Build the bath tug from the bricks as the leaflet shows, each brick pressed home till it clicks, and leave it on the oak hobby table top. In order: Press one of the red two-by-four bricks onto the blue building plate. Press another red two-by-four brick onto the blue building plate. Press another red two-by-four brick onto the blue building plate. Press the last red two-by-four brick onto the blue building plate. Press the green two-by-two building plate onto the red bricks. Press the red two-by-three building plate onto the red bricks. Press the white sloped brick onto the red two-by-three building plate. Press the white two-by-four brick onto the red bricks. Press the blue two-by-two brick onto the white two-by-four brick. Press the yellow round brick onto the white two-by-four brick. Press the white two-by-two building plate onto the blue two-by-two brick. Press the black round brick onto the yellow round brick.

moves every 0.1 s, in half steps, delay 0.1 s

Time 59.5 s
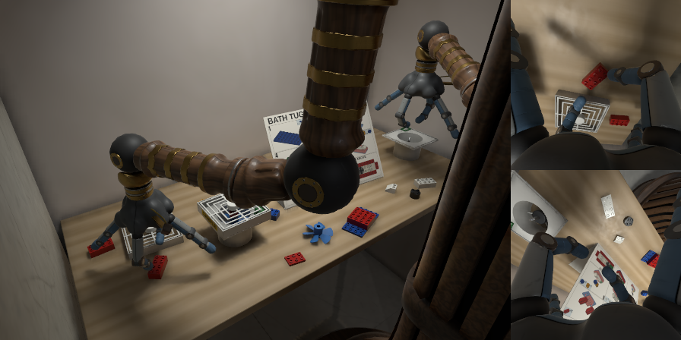C532 R631616516500600500416500446042t500469663i646500657m500531663r354500657e637566414 L436655407500600500495500400065t500542675i646500657m500457675r354500657e526566357

L503544499
L501540498
L501528498500500500500
L501514498
L501504498
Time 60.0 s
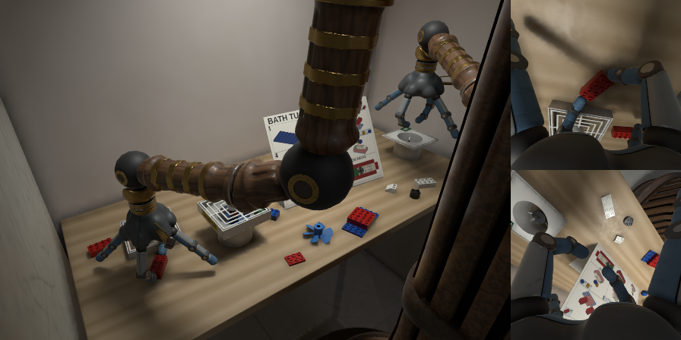C532 R631616516500600500416500446042t500469663i646500657m500531663r354500657e637566414 L436664407500600500495500400065t500542675i646500657m500457675r354500657e524566359

hold
Lt500498497m500503497
Lt500494492m500508489
Lt500490490m500506494
Lt500487495i496500503m500513497r502500502
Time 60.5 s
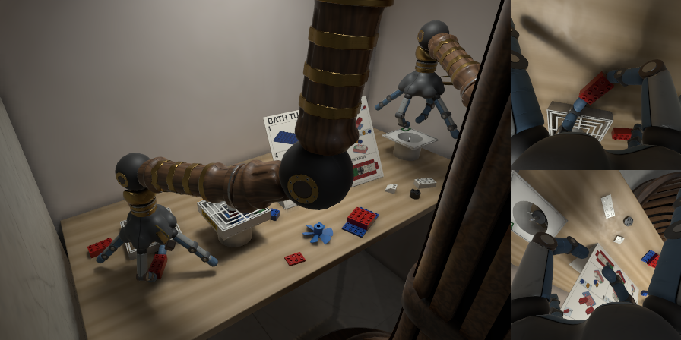C532 R631616516500600500416500446042t500469663i646500657m500531663r354500657e637566414 L436664407500600500495500400059t500538668i646500657m500459670r354500658e524566359

Lt500483496i493500506m500527491r506500505
Lt500479492i492500506m500540479r509500508
Lt500478488i492500506m500539477r508500507
Lt500474483i492500506m500536476r508500506
Li492500505r508500506
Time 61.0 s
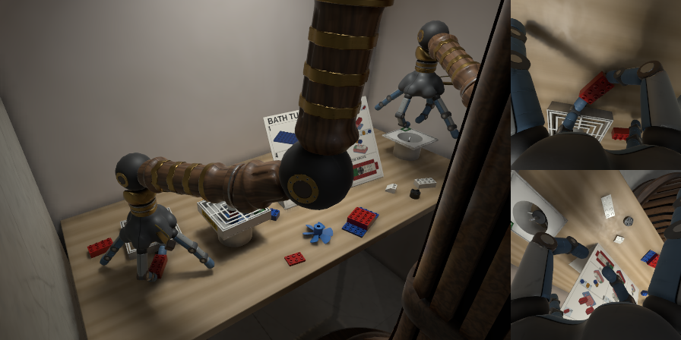C532 R631616516500600500416500446042t500469663i646500657m500531663r354500657e637566414 L436664407500600500495500400056t500538672i635500666m500462672r365500667e524566359

Li492500505
Lt500475484i492500505r502500501
Li492500505
Li491500505
Li491500504r503500502
